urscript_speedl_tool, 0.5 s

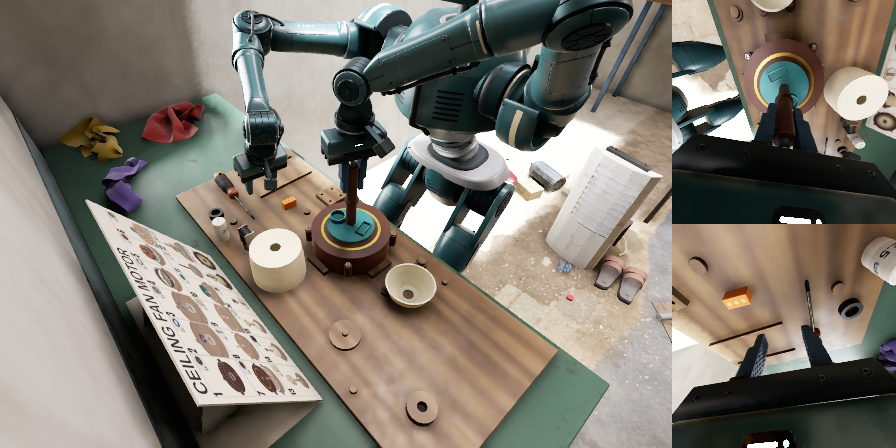R -193 578 714, -20 93 31, -84 0 -55, 48. L 26 468 578, -1 100 1, -94 -1 -34, 21. Base. Camera 1485, -1 71 71, 100 1 0

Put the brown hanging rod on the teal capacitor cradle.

speedl(in_tool([0.000, 0.000, 0.000, 0.00, 0.00, 0.00]), a=5) # right
rq_move(144) # right
speedl(in_tool([-0.001, 0.002, -0.005, 0.03, 0.00, 0.00]), a=5) # left
rq_move(226) # left
set_base([0.000, 0.000, 0.000])
